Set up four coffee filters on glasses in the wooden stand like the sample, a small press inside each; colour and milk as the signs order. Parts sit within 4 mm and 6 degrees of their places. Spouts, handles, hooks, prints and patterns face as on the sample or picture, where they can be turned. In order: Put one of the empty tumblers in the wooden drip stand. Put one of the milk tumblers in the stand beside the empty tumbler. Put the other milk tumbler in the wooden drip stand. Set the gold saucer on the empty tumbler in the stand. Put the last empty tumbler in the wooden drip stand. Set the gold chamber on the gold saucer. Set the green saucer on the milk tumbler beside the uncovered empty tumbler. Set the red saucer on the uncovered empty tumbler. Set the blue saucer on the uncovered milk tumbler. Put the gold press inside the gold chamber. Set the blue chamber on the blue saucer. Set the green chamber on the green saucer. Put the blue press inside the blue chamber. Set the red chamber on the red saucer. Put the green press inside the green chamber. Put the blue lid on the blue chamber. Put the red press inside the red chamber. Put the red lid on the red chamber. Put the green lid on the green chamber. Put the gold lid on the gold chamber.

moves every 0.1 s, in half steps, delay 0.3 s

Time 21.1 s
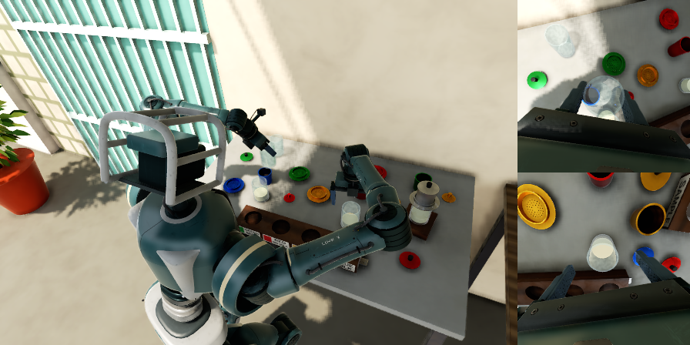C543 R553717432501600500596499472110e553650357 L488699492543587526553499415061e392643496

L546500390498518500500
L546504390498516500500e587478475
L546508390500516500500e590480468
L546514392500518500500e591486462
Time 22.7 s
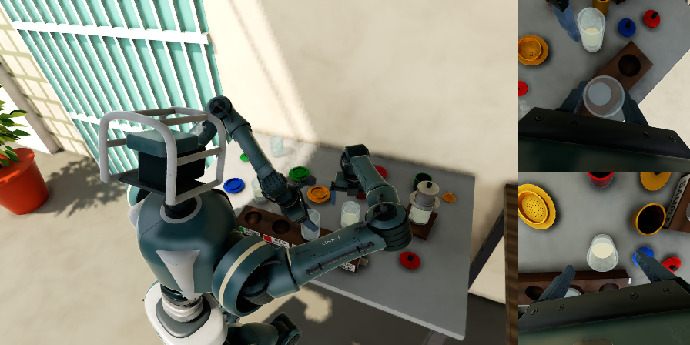C543 R553717432501600500596499472110e554650357 L520712414549587505513499401061e454637470

R498532502501500504500 L497518496502502500500
R498546500 L499526496
R500546500 L500526498
R500538500 L500520500
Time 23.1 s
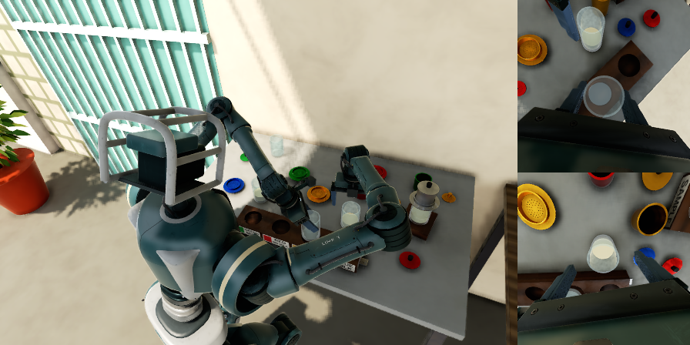C543 R553718432501600500596499472106e554650357 L520712414549587505513499401061e455638470

R500524500 L500512500
R500512500 L500506502
hold
hold
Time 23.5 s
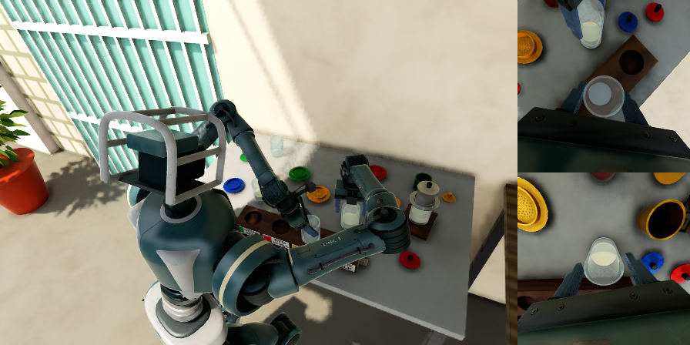C543 R553727432499600500596501472076e554655358 L519717413549587506512499401061e457640469

hold
R500500500500500500478 L500500500500500500515
hold
hold
hold
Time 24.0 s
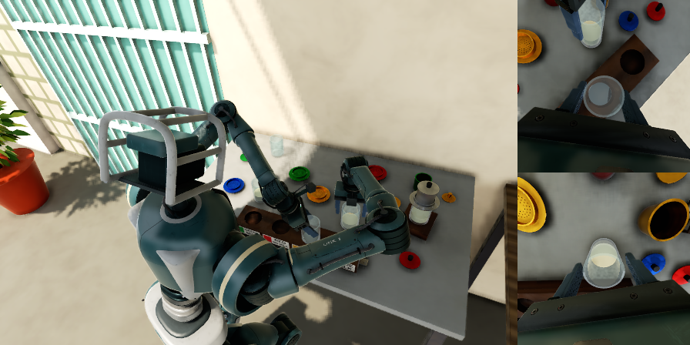C543 R553729432499600500596501472076e554655359 L519718413549587506512500401061e457641469

hold
hold
R500500500500500500491
hold
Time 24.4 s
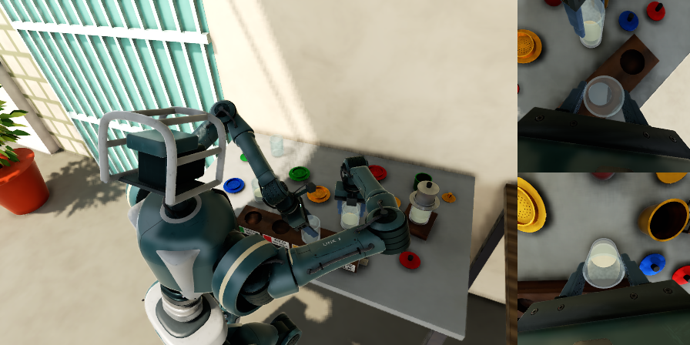C543 R553729432499600500596501472061e554655359 L519718413549587506512499401062e457641469

R500498500 L500498500
R500492500 L500482500
R500484498 L498464500e487476498
R500470498 L493450505500498502500e478468504
R497462494500498500500 L487446517499498504500e470470513
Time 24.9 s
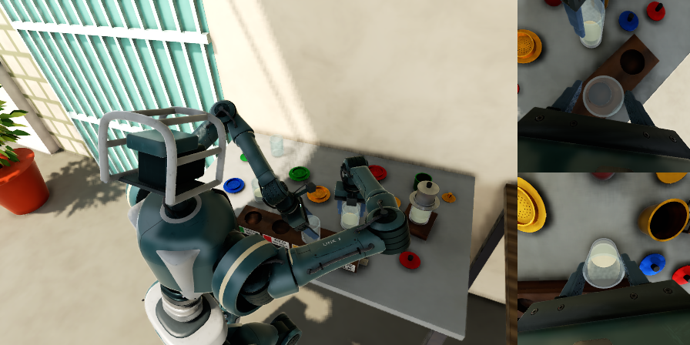C543 R553729432499600500596501472061e554655359 L519718413549587506512499401076e457641469

R494454487500496500500 L469460542498496511500e455478532
R490452475500496500500 L451478567497494517500e442488549
R488454466500494500500 L435492582498492521500
R484458456500492500500 L430500589496492523500
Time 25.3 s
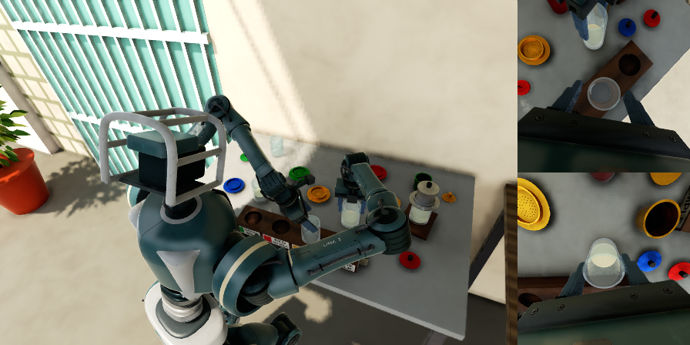C543 R553725432499600501596501472061e554653357 L519711414549587506513500401076e453636470

R483466448500490500500 L429508592496490523500
R480472443498490500500e501484445 L429512594496490523500
R479480439498490502500e498486443 L429514594496490523500
R479488439500490502500 L429516592496492523500
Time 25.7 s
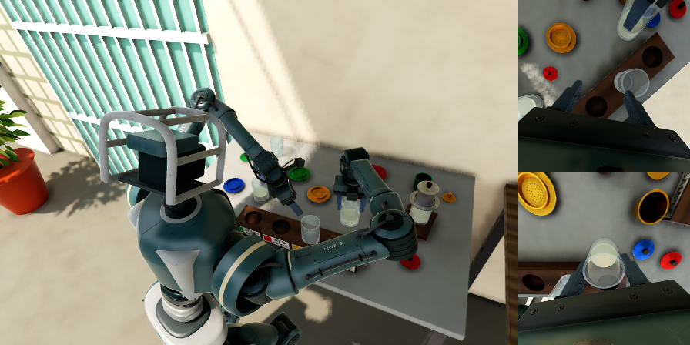C543 R551715426500600501597501476061e555649350 L508706428538592506517499402076e439635482

R479498441500490500500 L428518590494492523500
R481504447500490500500 L430520589494490523500e427520525
R484510454498492500500 L434524587496490521500e434520520
R488514464498494500500 L440524577495492519500e446518514
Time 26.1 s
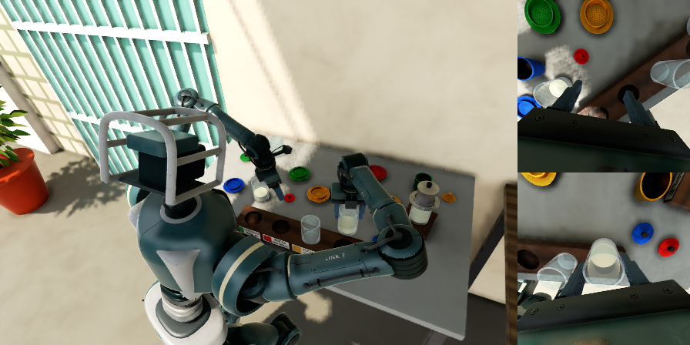C543 R546710412499600501599501484061e554647337 L492709450520598504524499403076e422639492

R492514475500496500500 L453522559496494515500e459520511
R493510485500496500500 L468516540498496511500e475514506
R497504492 L485510519
hold
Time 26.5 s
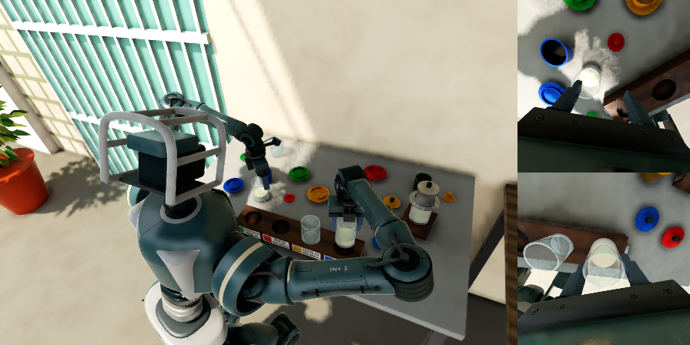C543 R542712403499600500600501490061e554649328 L478714468505600501531499405076e408643496

R500500500 L500500500
hold
R500500500 L500502500
R500508500 L500516500
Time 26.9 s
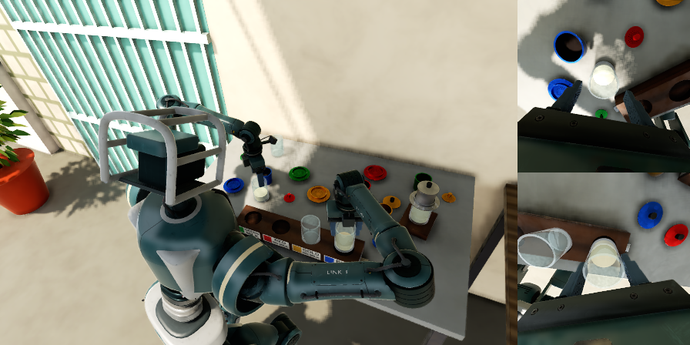C543 R542714401499600500600501492061e554650327 L474716473501600500532499405076e404645497

R500520500 L500532502
R500526500 L500544502498502500500
R500526500 L500546500
R500520500 L500538500500500500500
R500514500 L500524500
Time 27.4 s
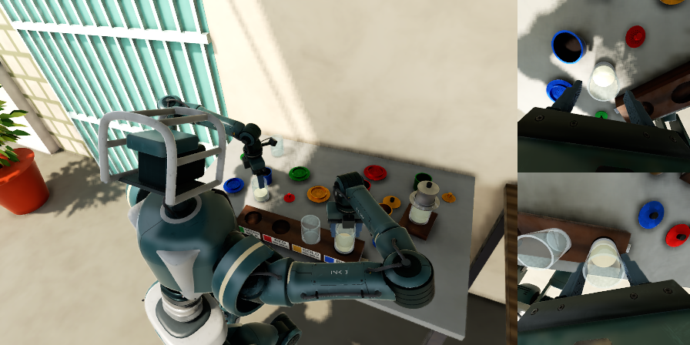C543 R542716400499600500600501492061e554650327 L474719474501600500532500405076e405647498

R500506500 L500512500
hold
hold
hold
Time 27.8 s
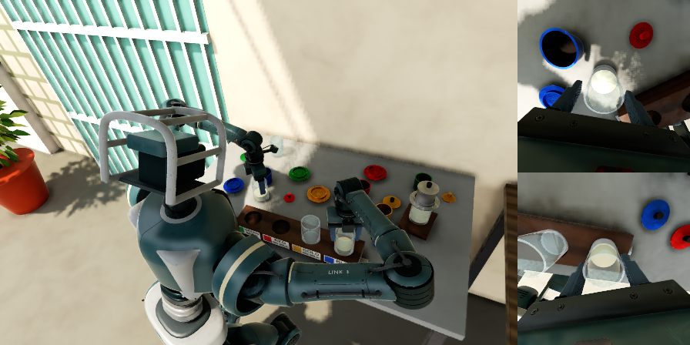C543 R542720401499600500600501492061e555652327 L474727474500600499532499405076e406650498

R500502500500502500518 L500500500500500500478
hold
hold
hold
hold
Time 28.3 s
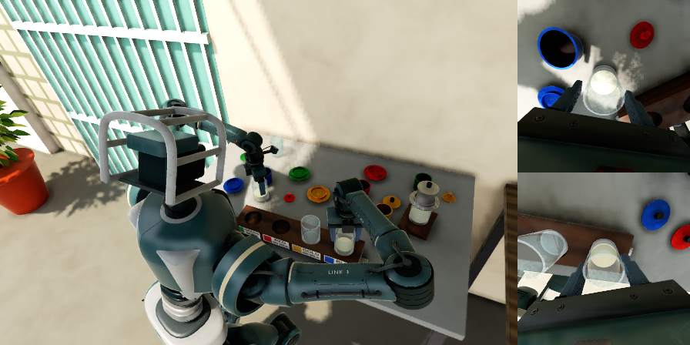C543 R542721401499600500600501491064e555652327 L474728474500600499532499405071e407651499

L500500500500500500492
R500490500 L500496500
R500476500 L500488500
R500456502 L500476498
R499442504 L499464494
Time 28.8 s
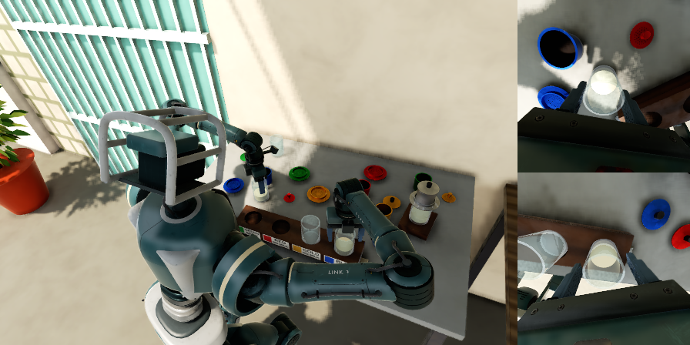C543 R542721401499600500600501491079e555652327 L474728474500600499532499405061e407651499

R495444519 L498456486500502500500e497474492
R493458542500502500500 L496452476500504500500
R487478567498506500500e500472571 L496454464500506500500
R485494590498508500500e498474594 L492458455500508500500
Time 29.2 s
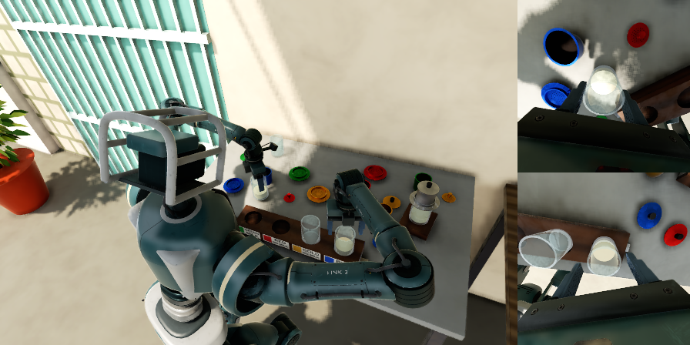C543 R542713401499600500600501491079e554650327 L474723473500600499532499405061e406649498

R483510600500508500500e494486605 L490462445500510500500
R482522605502508500500 L489470439500510500500
R481530603502510500500 L491478435500510500500
R481534603502510500500 L489486435500510500500
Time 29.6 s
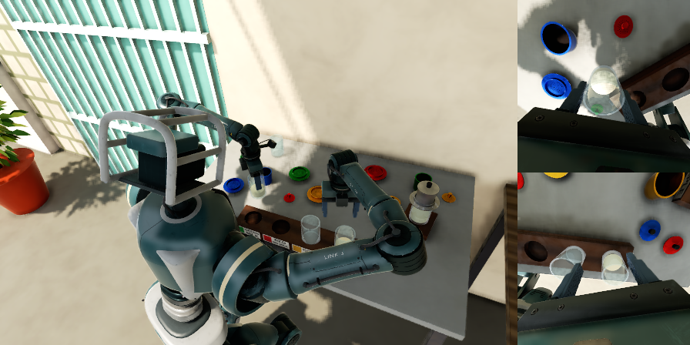C543 R539707416499600499599501487079e554645340 L472713465500600500527499404061e406643497

R483540600500508500500 L489494435498510500500
R483546598500508500500 L489502437498510500500
R484552596502508500500 L490508443498510500500
R486556594502508500500 L492512455500508500500
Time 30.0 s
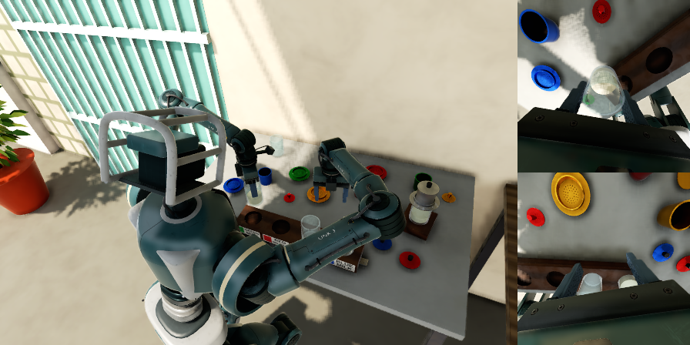C543 R535714438499600500598501481079e551646362 L470709451500600500520500402061e409639495

R487560586502506500500 L494512467500506500500
R487560577502506500500 L496512476
R491554563502506498500 L498508486500502500500e513494494
R494542546
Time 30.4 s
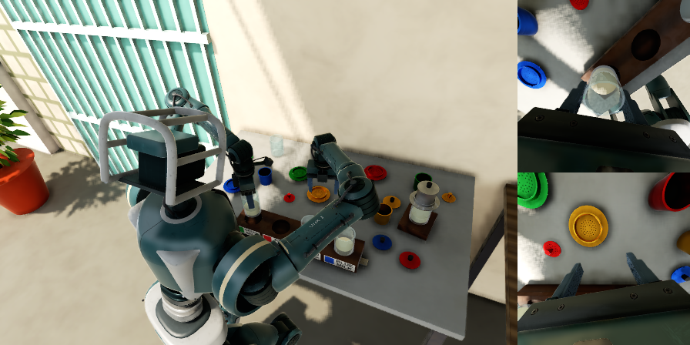C543 R532723455498600499597501476079e544653382 L468711441500600499514499401061e416638493

R498526525
R500510510
hold
R500500500
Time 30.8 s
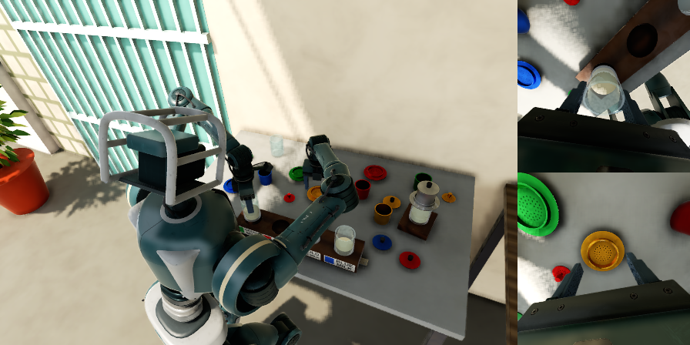C543 R530734469499600500596501472079e535662395 L467713438500600499512499401061e419637492

hold
R500502500500500500523 L500502500
R500506500 L500508500
R500510500 L500516500
R502514500 L500522500
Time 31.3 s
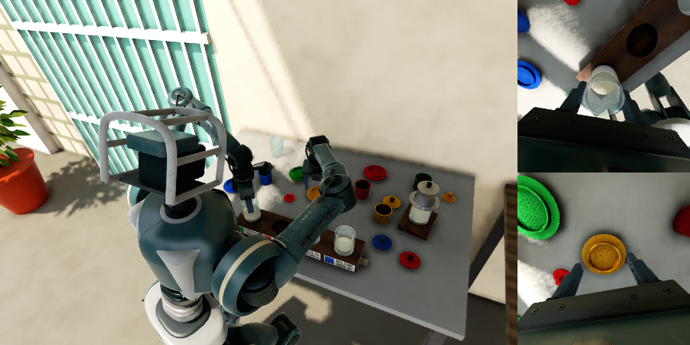C543 R530735470499600500596501472079e534663396 L467713438500600499512499401061e419637492

R500522500 L500522500
R500530500 L500518500
R500530500 L500514500
R502524500 L500510500
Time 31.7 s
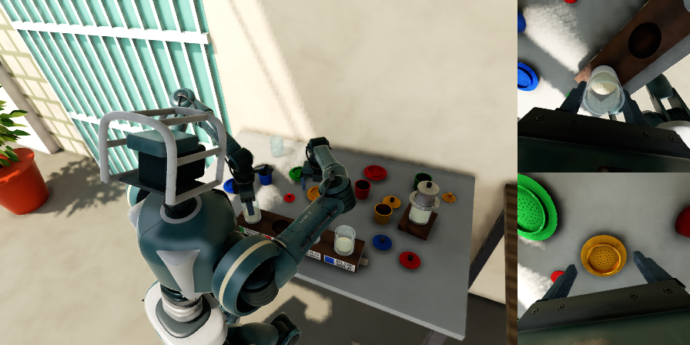C543 R530737470499600500596501472102e534664397 L467717438500600499512499401061e420638492

R500516500 L500506500
hold
hold
hold
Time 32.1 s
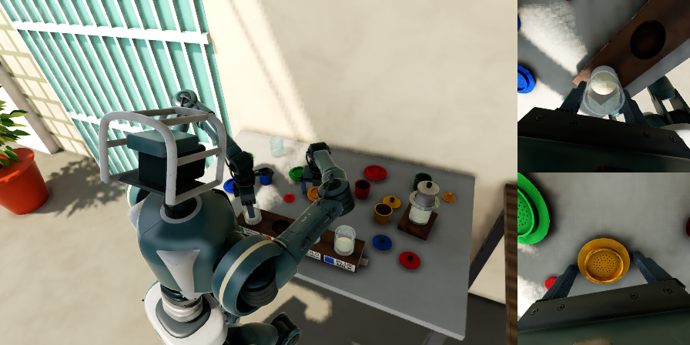C543 R530743470499600500596501472102e533668397 L468720438500600499512499401061e421640492

R500500500500500500479 L500500500500498500515
hold
hold
hold
hold
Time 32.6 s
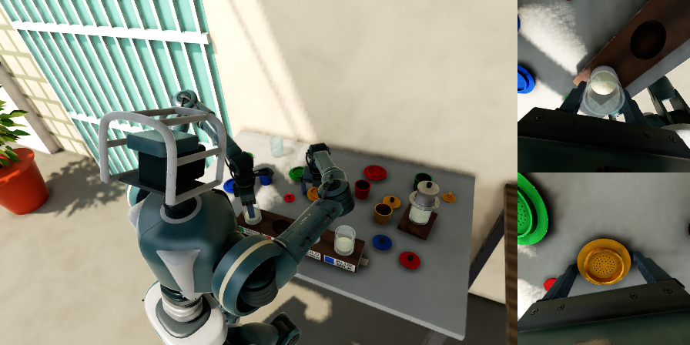C543 R530743470499600500596501472097e533668397 L468720438500600499513499401062e421640492

R500500500500500500493
R500494500500500500504 L500492500
R500486500 L500476500
R499474494 L501458504
R498466486500498500500 L504448511
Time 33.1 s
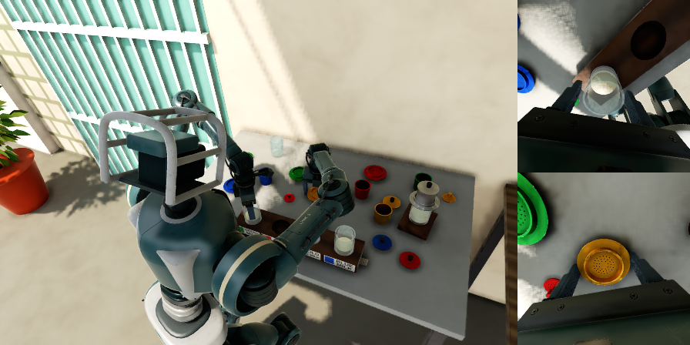C543 R530743470499600500596501472087e533668397 L468720438500600499513499401076e421640492

R496458476500496500500 L510452533
R492450467500492500500e525456469 L515468562500500498500
R491446459500490500500e528452461 L521482586499500496500e444512516
R489448451498490502500e529454456 L524492601501500496500e450518515
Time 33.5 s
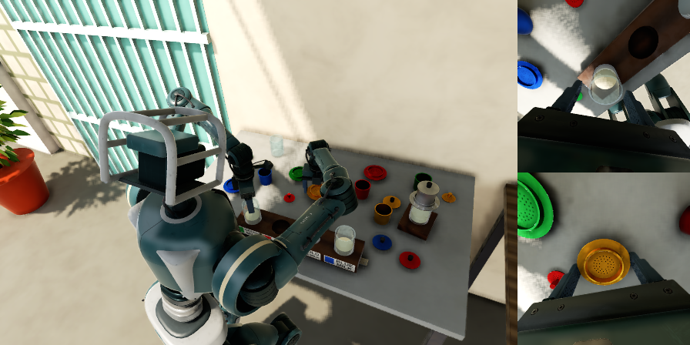C543 R530738468499600500596501473087e535665396 L468711440500600499513499401076e418637492

R489450447498492502500e527460455 L527496607501500496500e458520513
R489452447498490500500 L527500609501500496500e466526512
R486452446500488500500 L527502607501500494500e473522509
R486454444500488500500 L527504607501500494500e481520507
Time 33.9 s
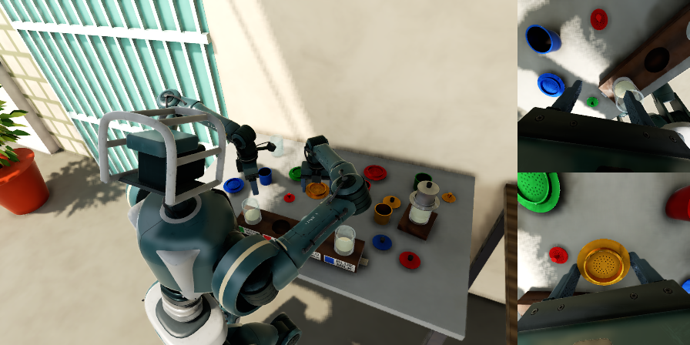C543 R528728461499600501598501479087e540656388 L472707455503600499513499401076e408639495

R486456442498490500500 L527506607503500493500e491518506
R486460442498490500500 L527508607e499520506
R485462440498488500500 L527508607501500496500e505518505
R487466435498486500500 L527508607501500494500e511516504
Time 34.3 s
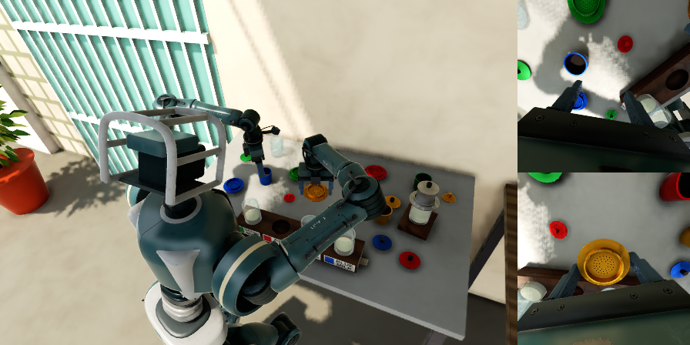C543 R525718449499600501599501487087e545648378 L478707478507600499513498401076e402644497

R484470434500486502500 L527510607503500493500
R484476434500486502500 L527512607503500493500
R484484432498488500500 L529514607501500494500
R484494432498488500500 L529516607501500494500
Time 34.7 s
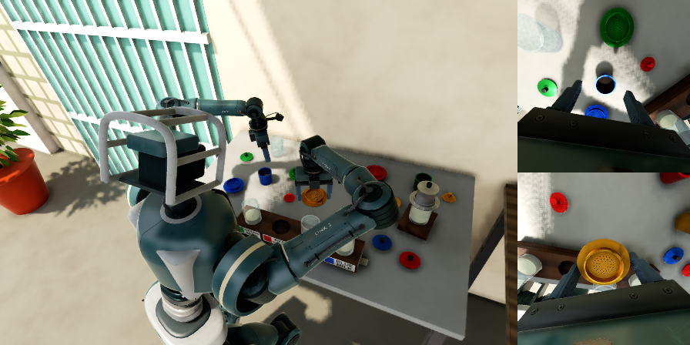C543 R522710436500600500600500495087e548643367 L483709500510599499513498401076e403648498

R485502440498488500500 L528518603503500493500
R489510449500490500500 L527518595
R492514463500492500500 L522516579501500496500
R496514474 L518514556
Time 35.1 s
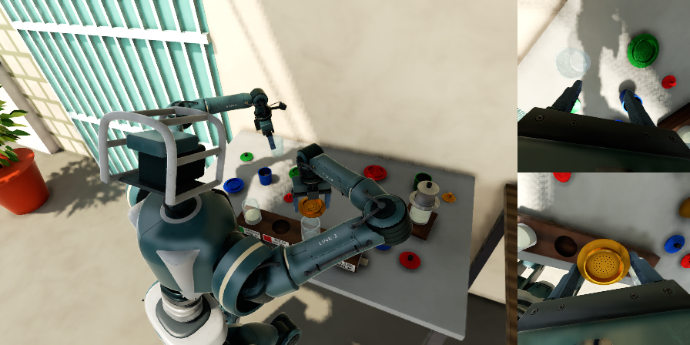C543 R518707421499600500600501506087e551641355 L489712526515599500513498401076e410653499

R498510486498496500500 L512508532502500498500
R499506494 L508504513502500498500
hold
hold
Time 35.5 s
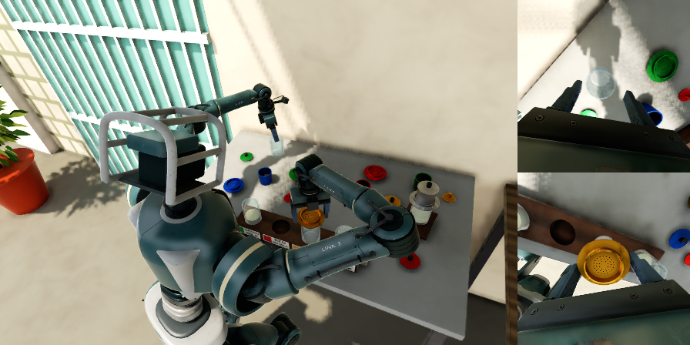C543 R517709414499600500599501510087e553643348 L493715540517599500513498401076e422658497

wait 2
R498506500 L500516500
R498516500 L500532502502500500500
R500520500498500500500 L500546502
R500520500 L500546500
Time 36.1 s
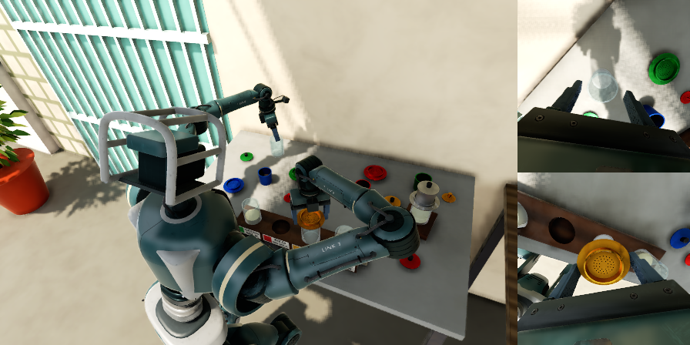C543 R517710413499600499599501511087e553643348 L494716541518598501513499401076e423659497

R500516500 L500538500
R500512500 L500524500
L500510500
hold
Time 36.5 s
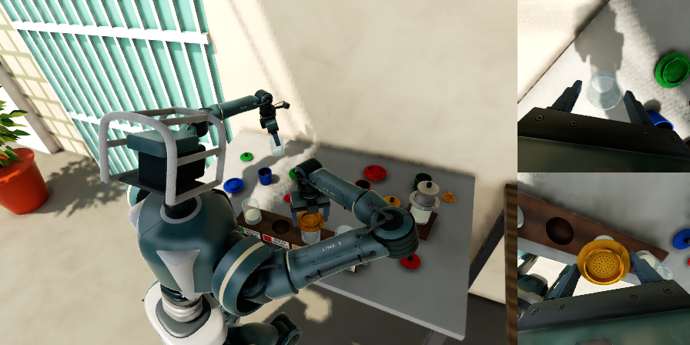C543 R516712413499600498599501511087e553645349 L494723542518598502513499401076e423663497

hold
R500502500500500500510 L500502500500500500478
R500502500500500500509
L500500500
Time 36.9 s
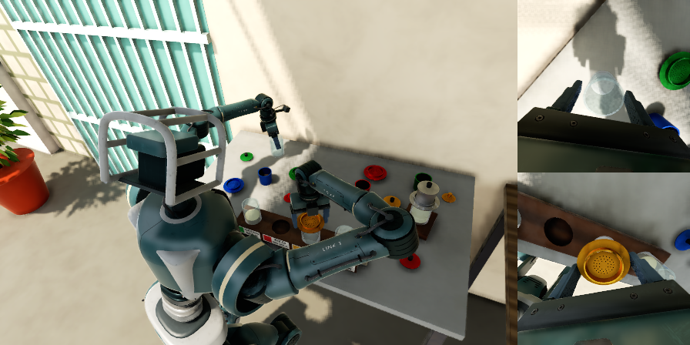C543 R516714413499600499599501511087e554645350 L494727541518598502513499401076e423664497

hold
hold
hold
L500496500500500500492
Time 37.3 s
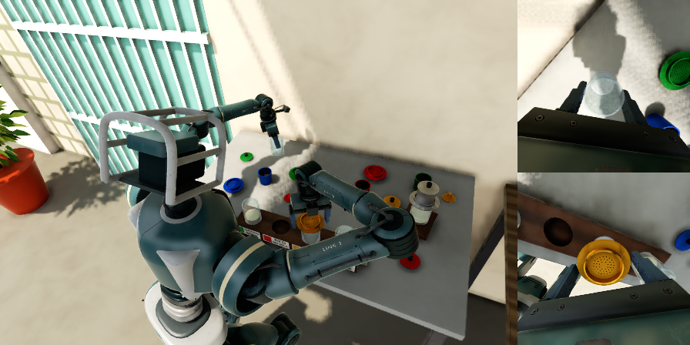C543 R516715413499600499599501511096e554645350 L494727541518598502513499401061e423664497

R500490500 L500482498
R500480500 L500464490
R502468500e495480493 L500450465500498498500
R508464501500502500500 L501442437
R524468508 L499444415500496500500e456450504
R539478514500504500500 L501450400500496502500
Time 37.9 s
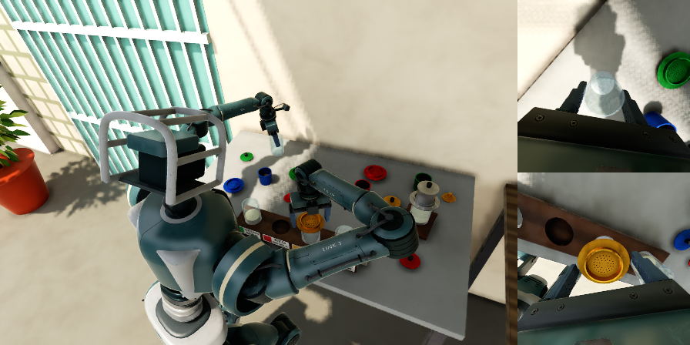C543 R516713413499600499599501511096e553644349 L494724541518598502513499401061e422663497

R556486519500506500500 L501460392498494500500
R567490523500506500500 L501464390498494500500
R573496524500506500500 L499470389498494500500
R575500523500506500500 L500474386500496500500
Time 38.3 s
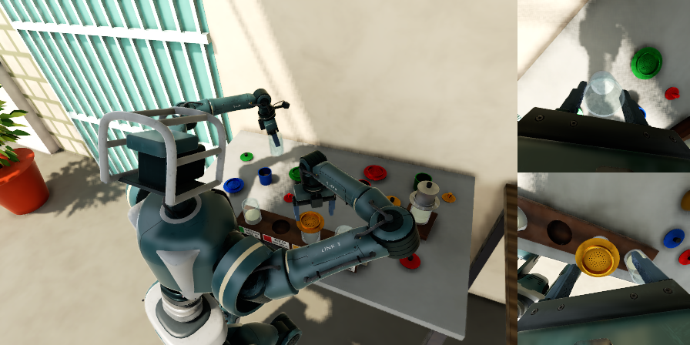C543 R520707414499600499599501510096e553642347 L494714527518598503515500401061e413653498

R575502523500506498500 L500478386500496500500
R574504526502506498500e500504512 L502480386498494500500e510468490
R574506526502506500500 L500486386498494500500e518468487
R574506526502506500500 L500490386500494500500
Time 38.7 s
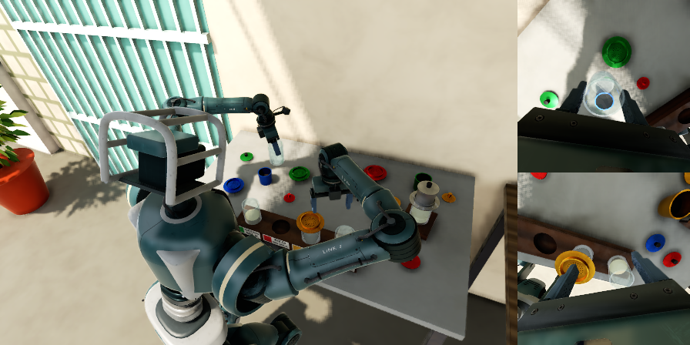C543 R534705419499600499600501506096e553644347 L494707504518598503519500402061e409647497

R574508526500506500500 L500494384500494500500
R574510526500506498500 L502496386
R574512526502508498500 L500502386498496500500
R573514524502508498500 L500510386498494500500
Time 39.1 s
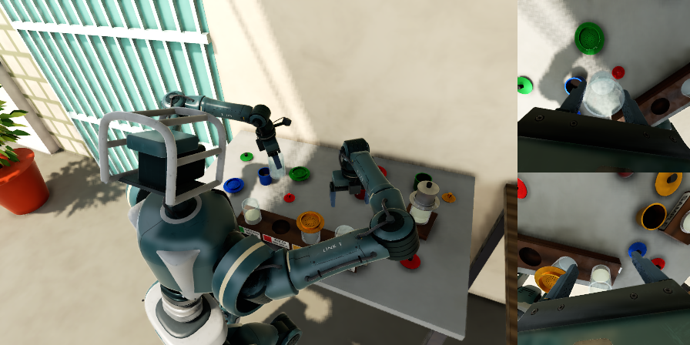C543 R551706425499600500600501501096e554646350 L493703478518598504523500403061e412641495

R571516524502506500500 L500516386498494500500e565474466
R567518523500504500500 L501522390500494500500
R558520520500504500500 L500528396500494500500
R547520516500504498500 L500532407
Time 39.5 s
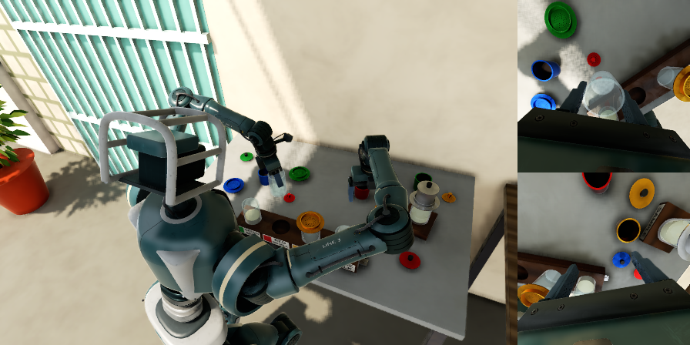C543 R567709430499600500600501496096e554649356 L493704454517598504527500404061e421636491

R535516512502504498500 L500530429498498500500
R522512508 L500524453498498500500
R511508504 L500512478
hold
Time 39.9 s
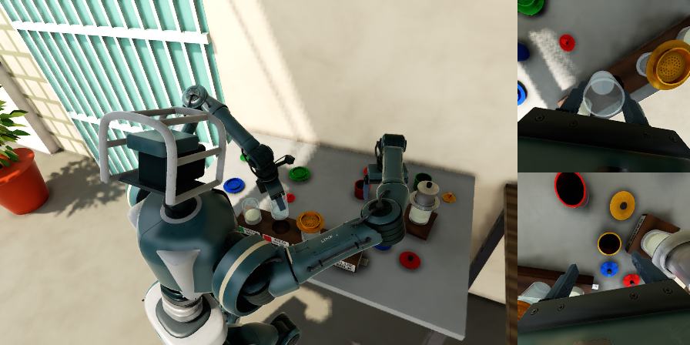C543 R579713434499600500600501493096e553653364 L493709432517598505530500405061e436633482

hold
hold
R500516500500500500476 L500506500
R500534502 L500514500500498502500
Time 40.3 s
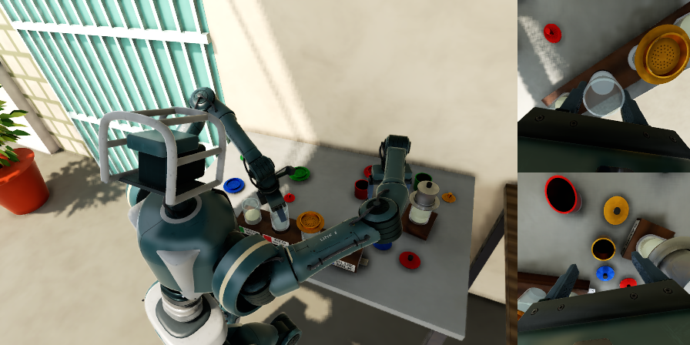C543 R582715435500600500600501492096e552655366 L493712426517598505531499405061e441633479

R500560502 L500522500
R498576500 L500522500
R498572500 L500520500
R500556500 L500516500
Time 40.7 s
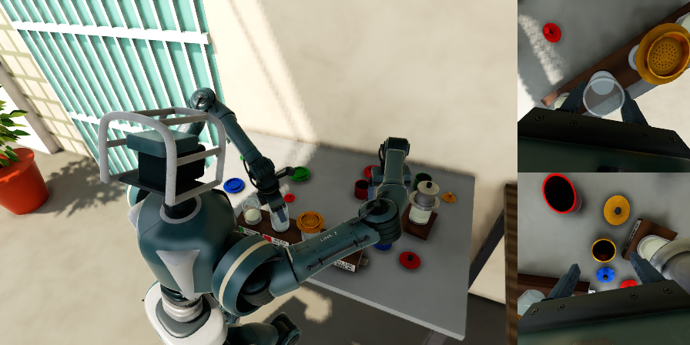C543 R582718435500600501600500492086e552656366 L493714426516599505532499405061e442634479

R500538500 L500512500
R500526500 L500508500
R500512500 L500504500
L500502500
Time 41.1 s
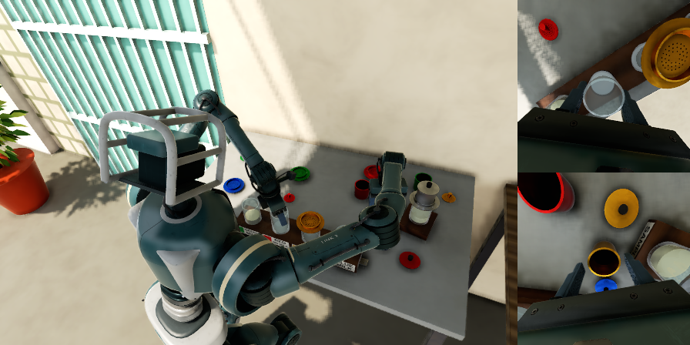C543 R582730435499600500600501492072e553663367 L493718426516599505532500405061e443636479

hold
hold
R500500500500500500480 L500500500500500500518
hold
